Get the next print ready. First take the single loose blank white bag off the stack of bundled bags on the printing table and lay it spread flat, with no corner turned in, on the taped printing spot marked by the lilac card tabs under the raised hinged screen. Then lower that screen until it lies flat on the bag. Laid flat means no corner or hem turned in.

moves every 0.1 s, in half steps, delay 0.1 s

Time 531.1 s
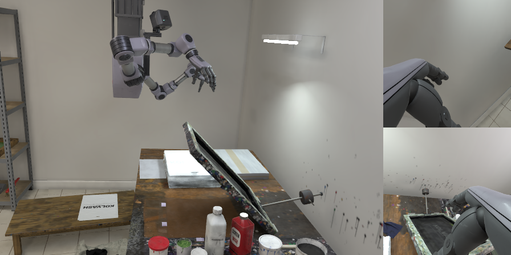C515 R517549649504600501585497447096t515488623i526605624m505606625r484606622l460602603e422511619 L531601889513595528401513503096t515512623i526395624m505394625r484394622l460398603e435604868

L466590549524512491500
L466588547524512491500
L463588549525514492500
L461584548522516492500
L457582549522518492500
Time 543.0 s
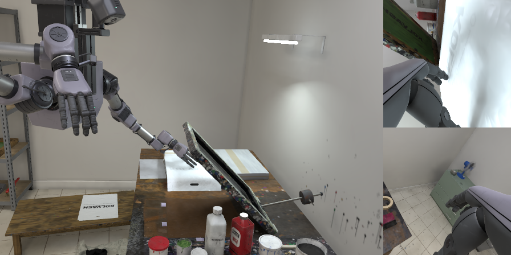C515 R437549442505600499556497417096t515488623i526605624m505606625r484606622l460602603e337511452 L508679699574565520467508594096t514513623i526395624m505394625r484394622l460398603e401606696

L506502396502504500500t502499500
L509502397
L509502399500502500500
L511502399
L512502401i500502500
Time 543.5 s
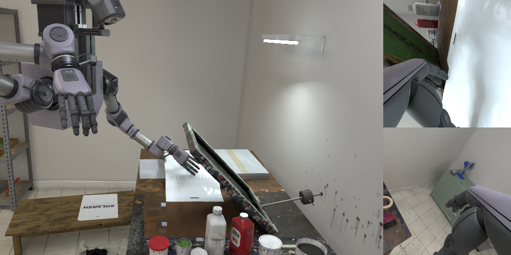C515 R437549442504600499556497417096t515488623i526605624m505606625r484606622l460602603e337511452 L510679673574564520469507595096t515513622i526395624m505394625r484394622l460398603e397613690

L512502401i500500501
L511500397498504500500i500499500
L511500397498510500500
L512500401500518500500
L512500401500526500500
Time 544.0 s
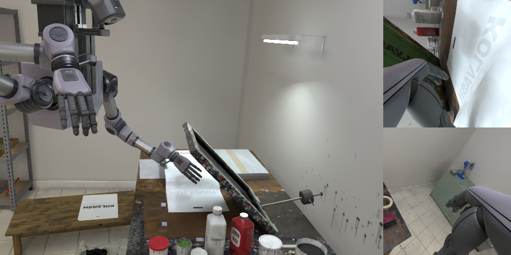C515 R437549442504600499556497417096t515488623i526605624m505606625r484606622l460602603e337511452 L513679644576564514477506597096t516512623i526395624m505394625r484394622l460398603e399622679

L510502403498526500500
L510508405498520500500t499500500
L510520411499512502500
L508538430
L505552454
